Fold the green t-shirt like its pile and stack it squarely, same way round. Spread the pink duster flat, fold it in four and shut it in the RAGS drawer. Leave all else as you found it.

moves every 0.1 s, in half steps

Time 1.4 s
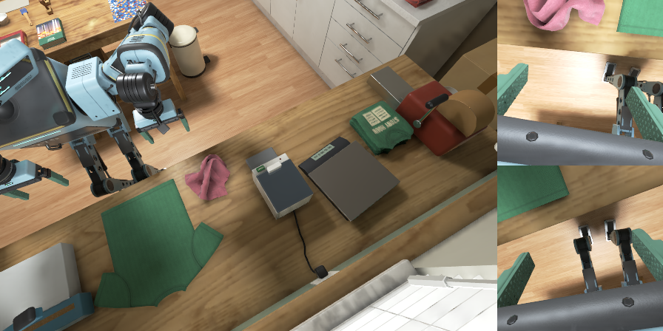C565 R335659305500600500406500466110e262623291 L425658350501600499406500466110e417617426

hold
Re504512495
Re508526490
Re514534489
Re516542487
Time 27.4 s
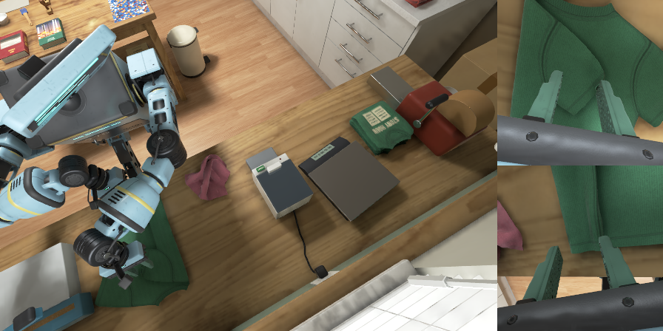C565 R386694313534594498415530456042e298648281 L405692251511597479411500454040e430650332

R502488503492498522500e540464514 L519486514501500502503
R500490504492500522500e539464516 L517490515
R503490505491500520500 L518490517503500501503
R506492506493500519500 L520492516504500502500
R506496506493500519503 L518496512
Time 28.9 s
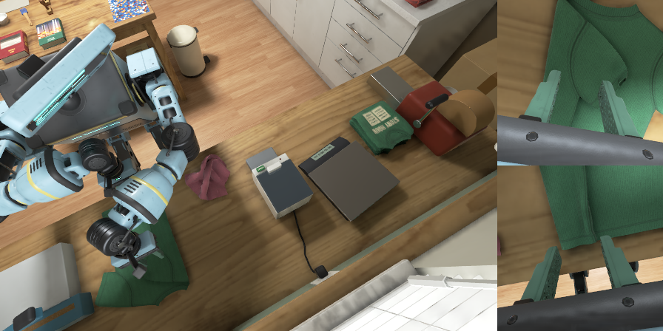C565 R387690315506599488411500454045e315637288 L414689257509598481411500454043e439649337

R522516493500500500492 L526520495499500498494
R528522492 L533528496496498498500
R528526492500498500496 L532530494496498498496
R526530493 L530534495496500498500
R523534492 L528536492496500498500
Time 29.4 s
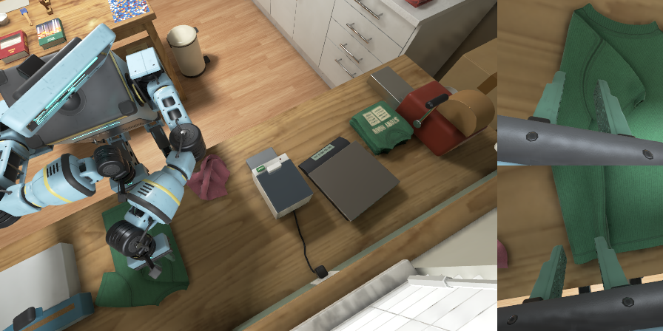C565 R395697313506599488411500453033e321641289 L422697255512597478412500453034e443653338

R519538493 L526540493
R517538496 L519540493
R514536496 L515538493
R509532496 L511532495
R505518497 L506518498
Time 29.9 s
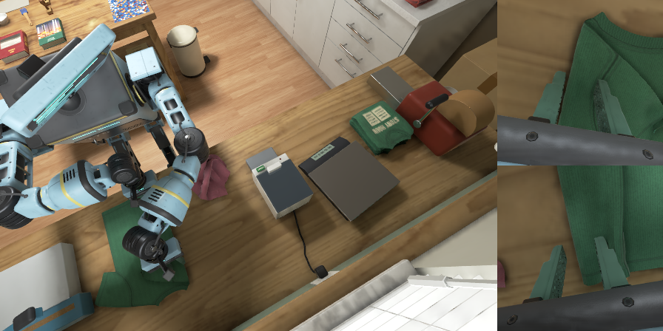C565 R398707311506599488411500453033e324647289 L427707254512597478412500453034e445659339

hold
hold
hold
R500502500 L499502498
R500510500 L501508497
R499520498 L501518497
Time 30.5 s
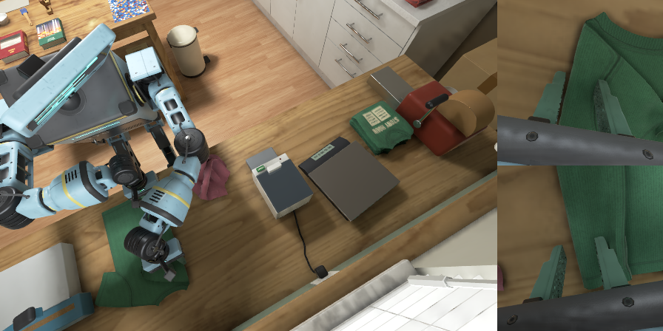C565 R398709311506599488411500453033e324648289 L427708253512597478412500453034e445660339

R499524498 L500524496498502501500
R499526498499500498500 L501524494
R499524498 L502522496
R499522498 L501522497
R499516498 L501516497
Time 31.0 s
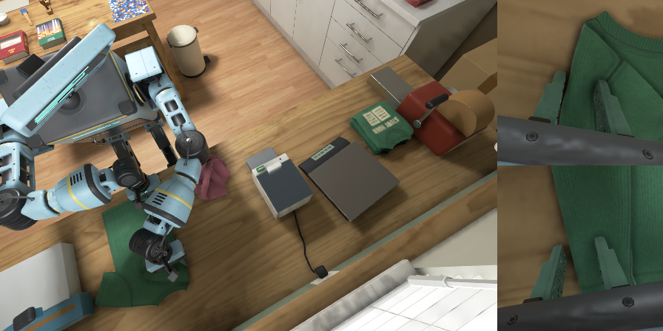C565 R398714311507599487411500453033e324651289 L427713253512596476411499454033e444663339

L501514497
R499510498 L500512500
R499508498 L500510500
hold
R499506498
L500508500
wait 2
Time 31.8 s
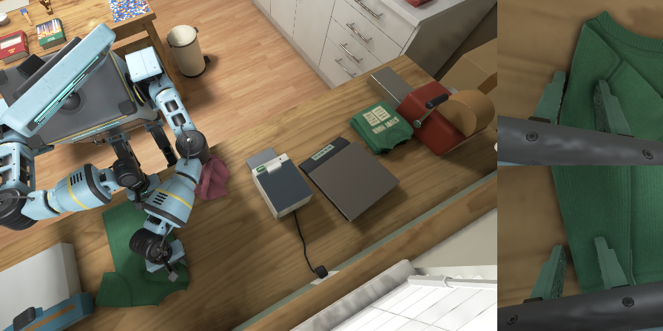C565 R398713311507599487411500453033e324651289 L427713253511596476411499454034e445663339

R499506498500500500495 L499508498502500499495
R496506498 L496508498
R495506496502500499495 L495508496500500500490
R495506496 L496508498
R495506496500500500493 L496508498502500499493
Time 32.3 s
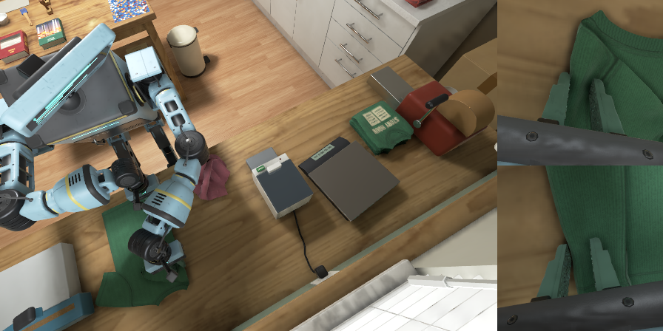C565 R397714310507599487411500454017e323651288 L426713252511596476411499454017e444663338

R492506495 L495508496
R495506496500500500496 L496508498502498499496
R494506494 L496508498
R495506496501500502496 L496508498500500500497
R492506495 L493508497
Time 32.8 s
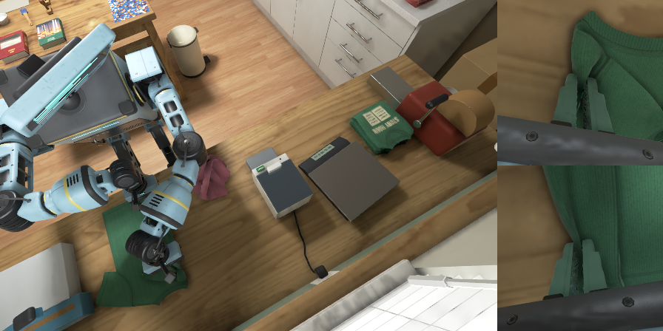C565 R396713310507599487411500454008e322651288 L425713251512596476411499454009e442663337

R493506497500500500495 L495508496502500499495
R495506496 L495508496
L496508498
hold
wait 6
R498496501501500502500 L501496502
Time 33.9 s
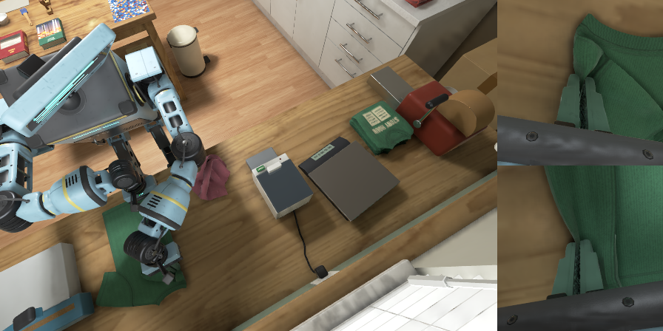C565 R395713309507599487411500454003e321651287 L424713251512596477411500454005e441663337

R499486503 L503486505
R504476507502500499500 L505476508
R507472510503500498500 L507470510
R509470513504500495500 L510470512501500502500
R511468514505500492500 L511470514
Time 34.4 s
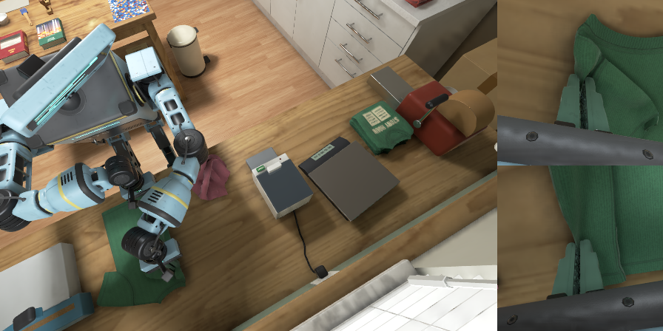C565 R396707312508599489411503454003e321648288 L425707253512597477411500454005e444660339

R515466516505500490500 L514468517
R516466518505500490500 L517466520
R517468520505500490500 L520468520
R521470522505500490500 L522470519
R524472523507500488500 L522470519
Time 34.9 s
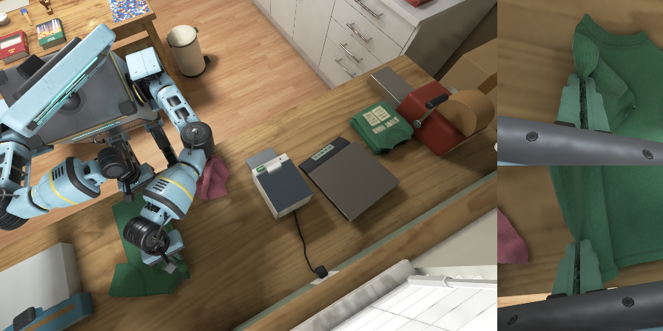C565 R401698317518598494412513454003e322646288 L430698258511597477411499454005e450656343

R526472521507500488500 L526472521
R527472520507500488500 L530474521e524484518
R533474522507500486500 L533474522e524480523
R533476522507500486500 L533476522
R533478522507500488500 L532480520
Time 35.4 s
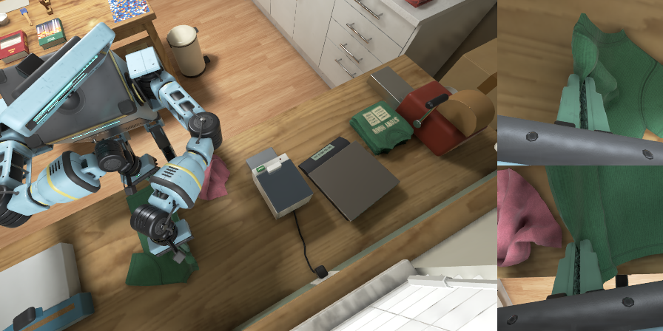C565 R409691322530596500415526455003e324645290 L438690264511597477411499454005e457652348

R532488520507500488500 L532488520
R534488519507500488500 L534486519
R531488518505500490500 L532488517
R531490518505500490500 L531490515
R530494517505500490500 L530494517
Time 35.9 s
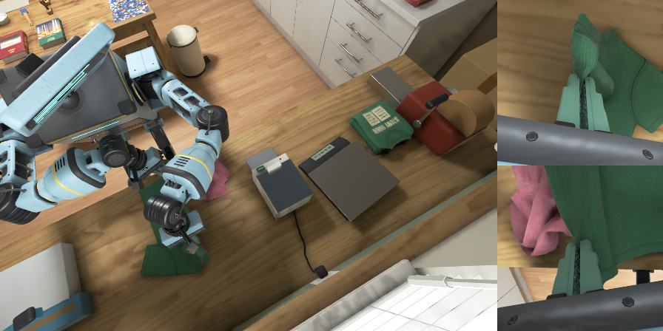C565 R418687328539592505418537457003e328646292 L447687269511597477411499454005e463652354

R529496515503500491500 L529496515
R528496513505500492500 L528498513
R524496511505500492500 L524498511
R514498507 L513498506
L504500502
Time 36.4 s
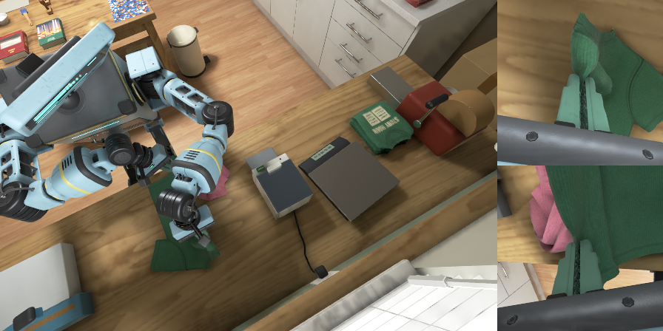C565 R424687331545589508420544458003e331648293 L454686273511597477411499454005e466652358

hold
hold
hold
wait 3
R490498495 L491496494
R481494489 L481492489
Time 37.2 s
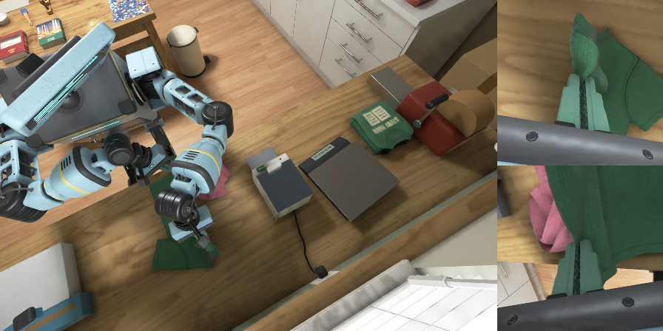C565 R423686330545589508420544458003e331648293 L452686272511597477411499454005e466652357

R476490485 L476490485
R473492484 L476490485499500498500
R471494485 L473492484
R470494483e486500490 L470494483501500497500e478486481
R469494482e469496485 L468494483
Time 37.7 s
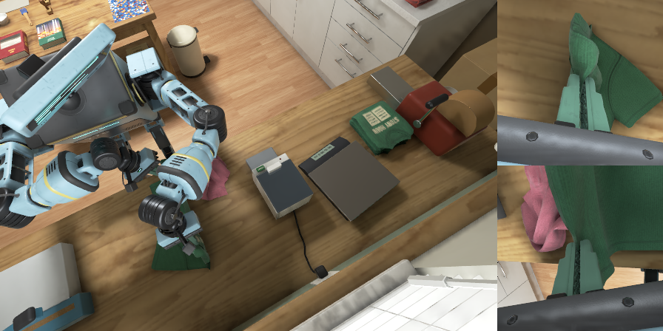C565 R415684326544589508420543458003e324648289 L445684268513597477411501454005e461650352

R465494482e463492483 L466494481501500497500
R464494481 L465494480501500497500
R464498481 L464500481502500496500
R465498480 L464498481502500496500
R463500479 L463500479
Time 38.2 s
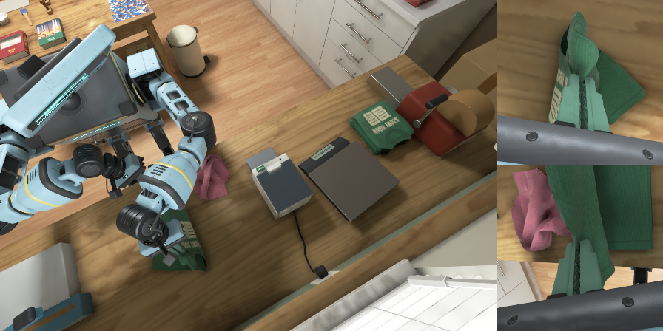C565 R406683320545589508420544458003e314647285 L435683262515597479411504454005e452648345

R460504478501500497500 L462504477501500497500
R460508478502500496500 L462508477501500497500
R463512479502500496500 L460512478501500497500
R463512479502500496500 L461512480501500497500
R463516479502500496500 L464516481501500494500
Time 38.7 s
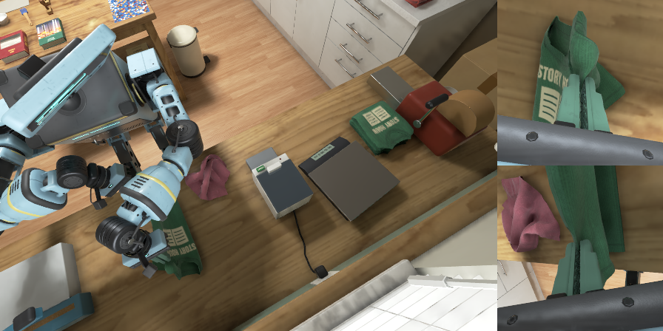C565 R395686314548587509422547459003e300651280 L424685256518596480412506454005e442648339

R464518481501502494500 L464518481501500494500
R465522482498502494500 L465522482500500496500
R466526484498502494500 L468526483500500496500
R469526485500502493500 L470528483501500494500e463506483
R471526485500502493500e452520500 L470526483501500494500e463504483
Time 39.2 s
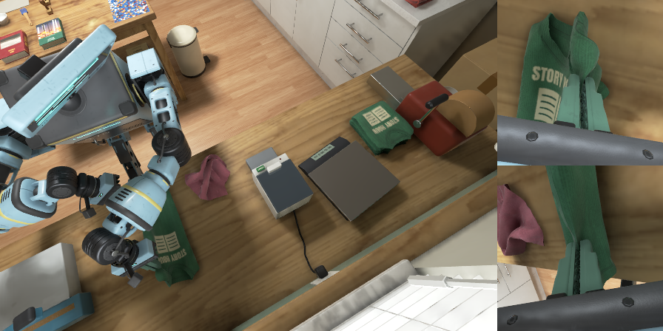C565 R386693310553584508424552460003e287658279 L415692251522596481412511454005e432650333

R473528484501502494500 L471526485501500494500e461510484
R474530486501502494500 L475528487503500493500e461512487
R475532487500502493500 L478532488503500493500e461514487
R478528488 L478528488501500494500
R479528490500500496500 L478528488501500494500
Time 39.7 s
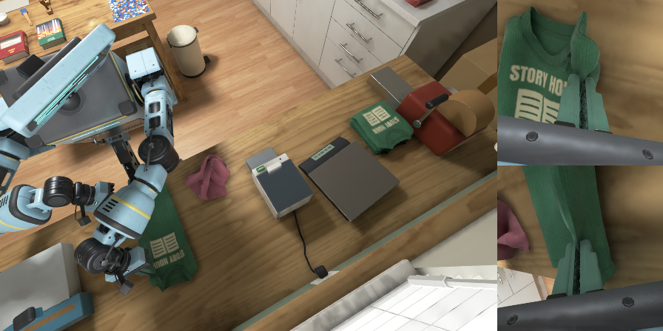C565 R379701306558581507426556461003e275664279 L408700248527595483413517454005e422653330

R482528490502500496500 L482528490502500496500
R485526491502500496500 L483528492502500496500
R486526493501500497500 L485526491502502496500
R487524494501500497500 L486524493502502496500
R488520493501500497500 L490520495501500497500
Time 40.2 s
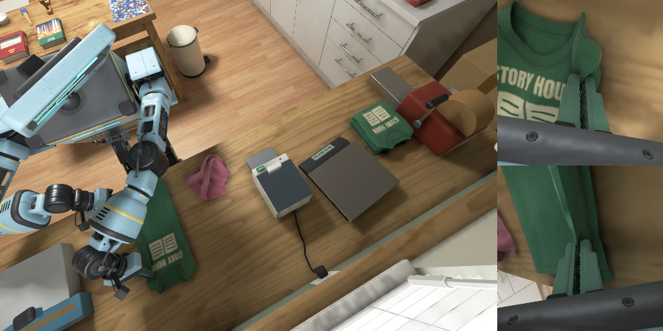C565 R375708304560580508428558462003e268670281 L404707246530594485413521455005e412658328

R493512497 L493512497
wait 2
R500500500
hold
R500498500502500499500 L502498499
R507492503 L507492503501500497500
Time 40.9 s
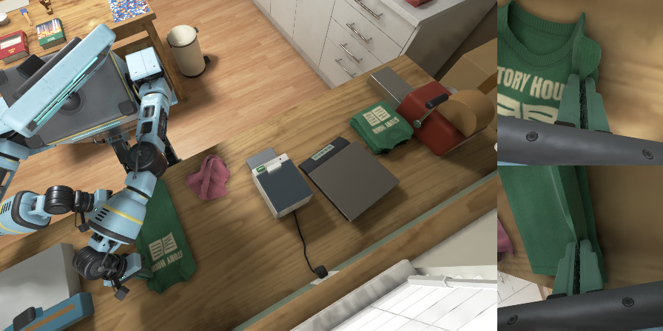C565 R374709304561579508428559462003e266671281 L404708245530594484413521455005e410658327

R512484507502500496500 L512484507502500496500
R517478508503500493500 L517478508
R518476510503500493500 L518476510503500498500
R521474510503500493500 L519474511502500496500
R522474512505500492500 L522472512502498496500
